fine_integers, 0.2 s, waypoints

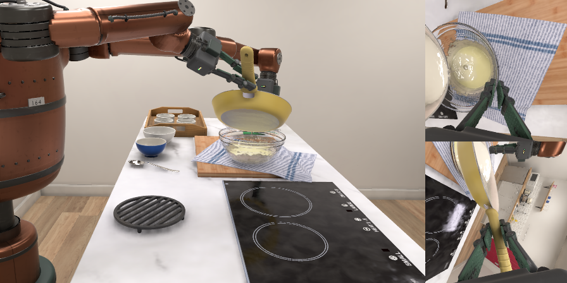R 477 534 329, 45 77 -45, -28 60 75, 22. L 325 849 112, 8 -23 -97, -32 92 -24, 8. Camera 1104 -350 450, -62 73 -27, 75 66 4
47720,53422,32863,-482,22894,11995,2184,32518,84880,11180,-5151,30369,-3688,765

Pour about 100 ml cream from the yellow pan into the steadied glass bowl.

48087,52598,32181,-14,22845,12816,13,32478,84804,11186,-5074,30378,-3705,28
